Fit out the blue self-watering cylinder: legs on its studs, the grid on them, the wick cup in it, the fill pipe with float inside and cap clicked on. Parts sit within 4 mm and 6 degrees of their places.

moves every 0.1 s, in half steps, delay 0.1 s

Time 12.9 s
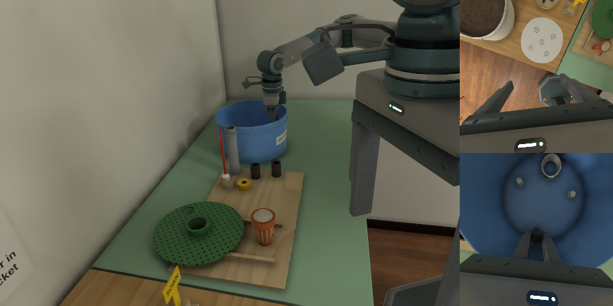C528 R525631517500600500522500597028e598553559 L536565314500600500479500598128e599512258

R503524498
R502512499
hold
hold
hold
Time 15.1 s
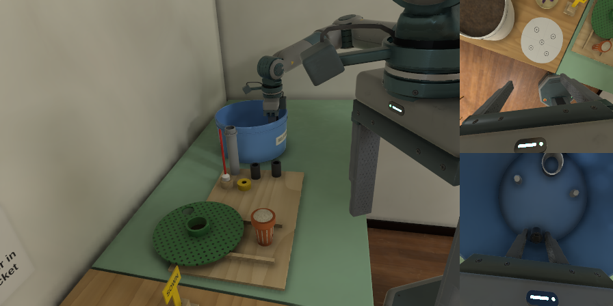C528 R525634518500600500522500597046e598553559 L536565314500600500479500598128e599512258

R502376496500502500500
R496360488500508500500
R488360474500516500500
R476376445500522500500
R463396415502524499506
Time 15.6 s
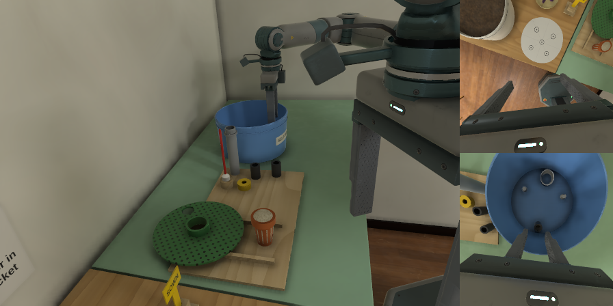C528 R523610515499600500527501596046e598551559 L536565314500600500479500598128e599512258

R454426387502526499500e392458451
R448452369502526499500e385452442
R447482362500526500500
R449504360500526500500
R455536368498526501500
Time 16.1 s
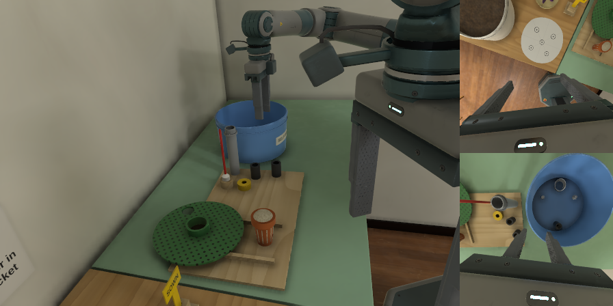C528 R513598493500600501544499590052e578543550 L536565314500600500479500598128e599512258

R459568380498524501500
R467596404498524501500
R477614427498524501500
R485606454498518501500
R492586473
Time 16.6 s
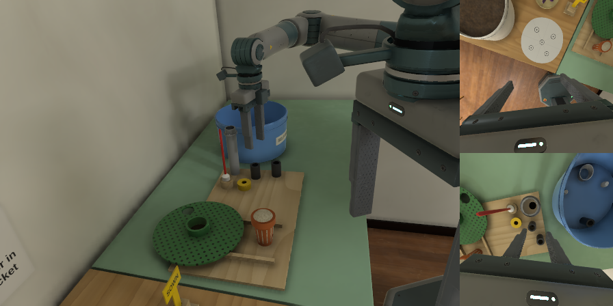C528 R506611473501600501557499582052e561543538 L536565314500600500479500598128e599512258

R499552488498504501500e487516490
R499526496498502501500e494506495
R502508499e498498497
R502502499
hold
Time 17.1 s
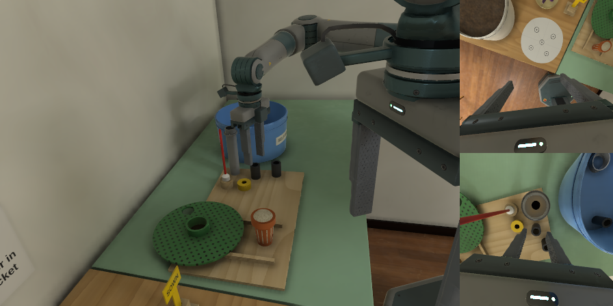C528 R505623470500600500561500579052e558547536 L536565314500600500479500598128e599511258

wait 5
R501498502
hold
hold
R503498500
hold
hold
R502524499
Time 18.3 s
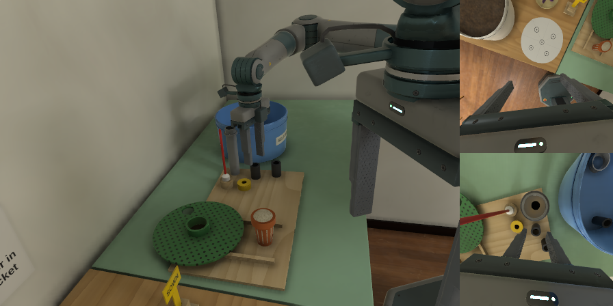C528 R505623470500600500561500579052e558547536 L536565314500600500479500598128e599512258

R502548499
R502566499
R502564499
R502544499
hold
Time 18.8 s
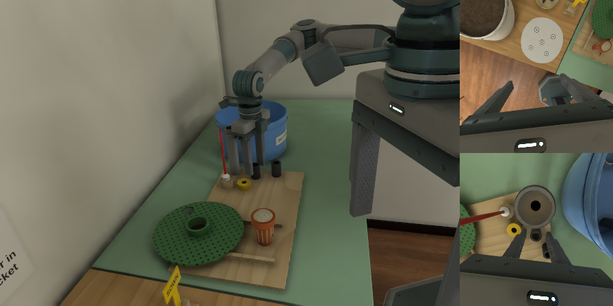C528 R505633470501600500561500579052e557550535 L536565314500600500479500598128e599512258

hold
R503500498500500500460
R503498498500500500460
R502498499500500500460
R502498499500500500471
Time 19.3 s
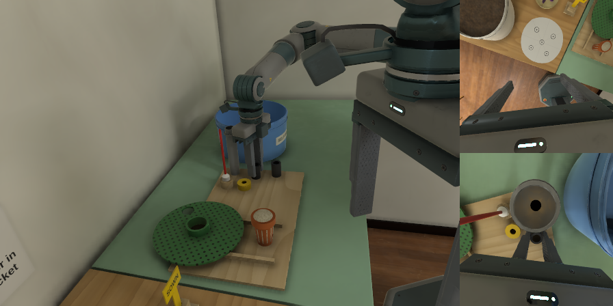C528 R505635470500600500561500579029e557551535 L536565314500600500479500598128e599512258

R502494499
R502470499
R503440500500502500500
R502402506501510502500
R504378515500518500500e512456509
R506366528500524500500e523448517
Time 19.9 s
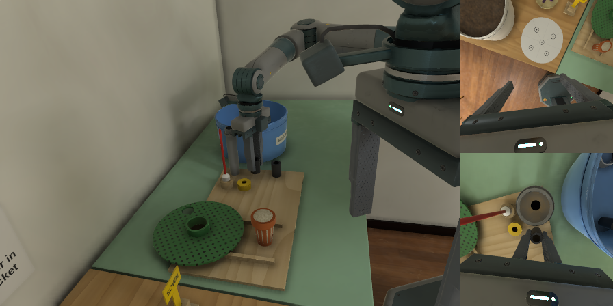C528 R505630470500600500562500579029e558549536 L536565314500600500479500598128e599512258

R507368545500526500500
R507378565500528500500
R504390585502528499500
R502408604502528499500
R500426618502526499500
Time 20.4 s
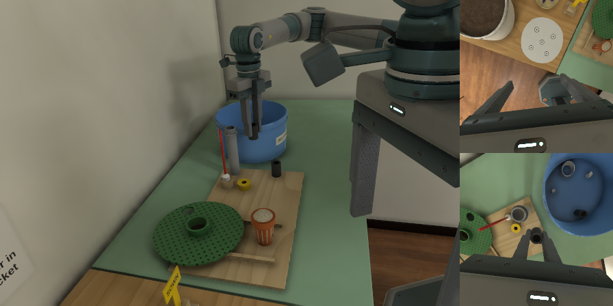C528 R505605477500600499574501567029e565541541 L536565314500600500479500598128e599512258

R497446631500526500500
R493462636500528500500
R491478640503528500500
R489488641503528500500e539508525
R487498641503526500500e537508522
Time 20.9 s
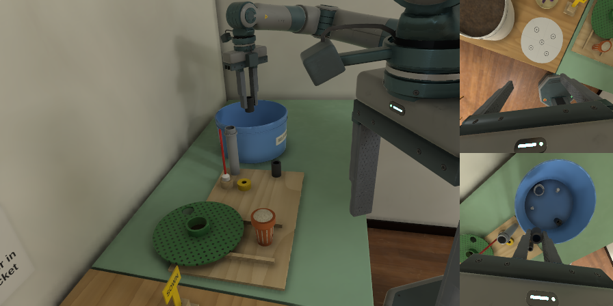C528 R505592502500600499585501552029e576542549 L536565314500600500479500598128e599512258

R487506641503526500500e535506519
R489516637503526500500
R489522627503526500500
R492522602
R495518572501510502500
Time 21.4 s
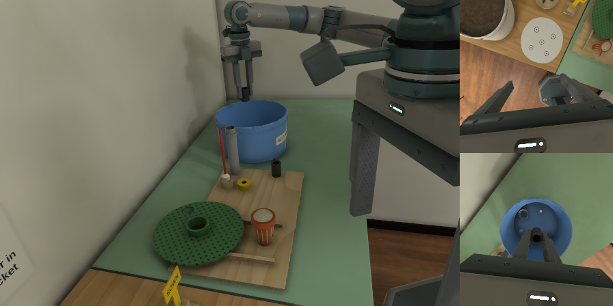C528 R502594533501600499594500534029e583544552 L536565314500600500479500598128e599512258

R497510542
R499504521501502502500
R500500510
hold
hold
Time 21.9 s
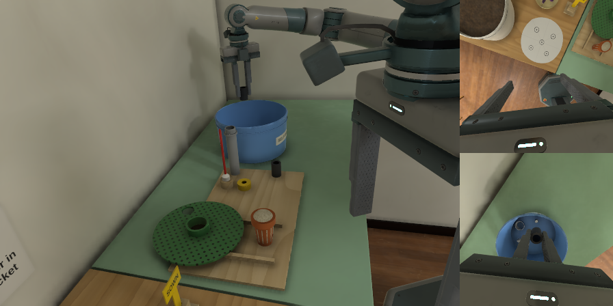C528 R501596543500600500596500529029e584545553 L536565314500600500479500598128e599512258

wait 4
R502496496
hold
hold
R503496498
hold
hold
R503522498
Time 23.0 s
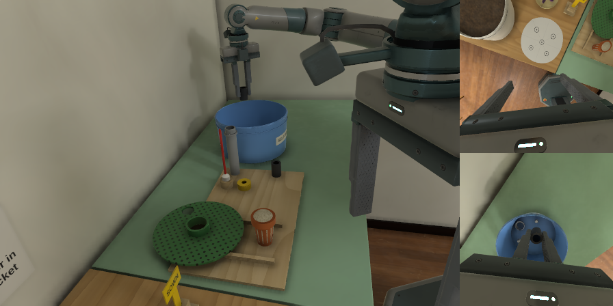C528 R501596543500600500596500529029e584545553 L536565314500600500479500598128e599512258

R505552496
R505588496
R503610498
R503622498
R503624498
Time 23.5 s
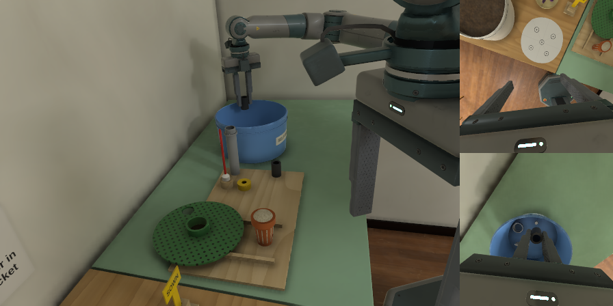C528 R501608542501600500596500529029e585547554 L536565314500600500479500598128e599512258

R503610498
R503590498
R502568499
R502550499
R502540499
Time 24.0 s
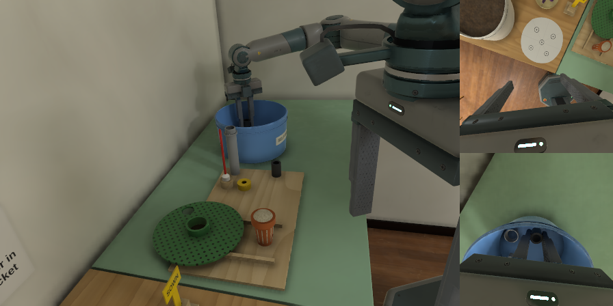C528 R501629542500600500596500529029e585552554 L536565314500600500479500598128e599512258

R502532499
R503524498
hold
hold
hold
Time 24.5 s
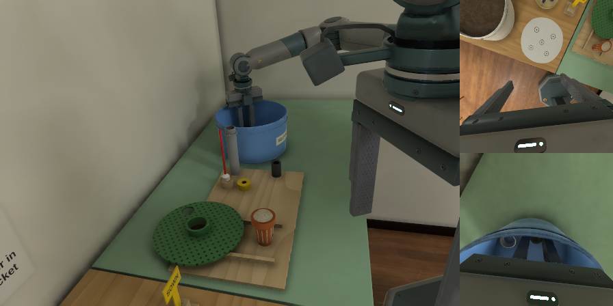C528 R501636542500600500596500529029e584553554 L536565314500600500479500598128e599512258

hold
R502498499
hold
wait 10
R502498499500500500517
hold
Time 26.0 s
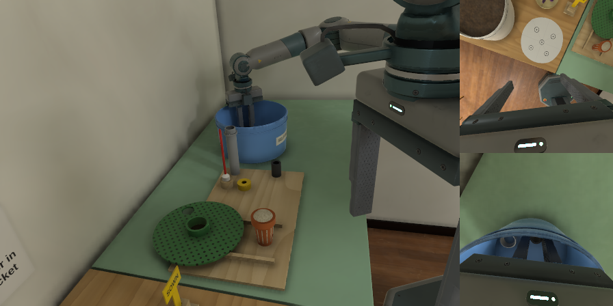C528 R501636542500600500596500529029e584553554 L536565314500600500479500598128e599512258

hold
hold
R502492499
R503470498
R503440498
R506410488500506500500
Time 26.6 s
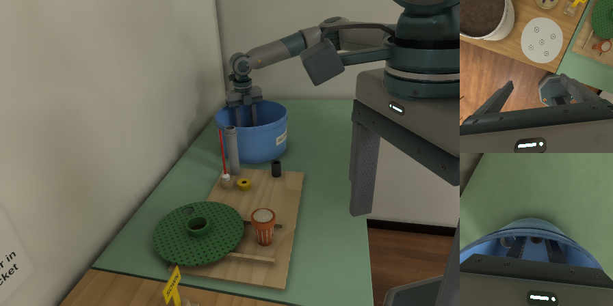C528 R501635542500600500596500529046e584553554 L536565314500600500479500598128e599512258

R511392474500514500500
R520392444500524500500
R530398417500532500500
R536410392500538500500
R539420377502540499506
